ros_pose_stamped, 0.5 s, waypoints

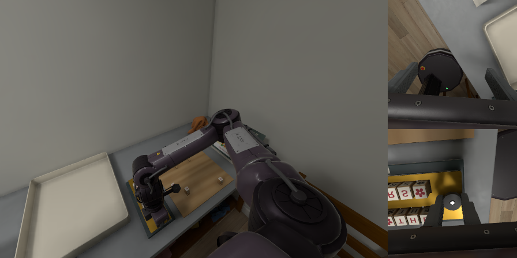R 391 -176 41, 0 0 -100, -98 19 0, 27. L 444 267 292, 0 0 -100, 67 -75 0, 110. Base. Camera 114 -67 669, 54 -61 -58, -75 -66 0
right_pose: {position: {x: 0.3911, y: -0.1762, z: 0.0407}, orientation: {x: -0.634, y: 0.773, z: -0.001, w: 0.001}}
right_gripper: {position: 0.0267}
left_pose: {position: {x: 0.4438, y: 0.2667, z: 0.2919}, orientation: {x: -0.934, y: -0.356, z: 0.001, w: 0.001}}
left_gripper: {position: 0.1100}
base: {forward: 0.0000, left: 0.0000, turn_left: 0.000}

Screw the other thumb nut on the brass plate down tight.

right_pose: {position: {x: 0.3911, y: -0.1762, z: 0.0407}, orientation: {x: -0.165, y: 0.986, z: -0.001, w: 0.000}}
right_gripper: {position: 0.0000}
left_pose: {position: {x: 0.4436, y: 0.2667, z: 0.2922}, orientation: {x: -0.934, y: -0.356, z: 0.001, w: 0.001}}
base: {forward: -0.0002, left: 0.0001, turn_left: 0.000}
